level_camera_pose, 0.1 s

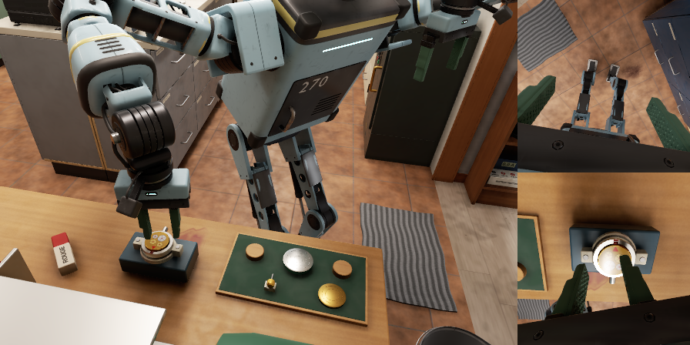R -157 502 467, 0 100 -1, -100 0 -8, 39. L 401 324 798, 0 100 0, -82 0 -58, 110. Base. Camera 600, 2 62 79, 100 -3 0
R461626367500600499400500492039 L600581449500600500418500442110 B500500500

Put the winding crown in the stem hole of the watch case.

R473624364500600499400500499025
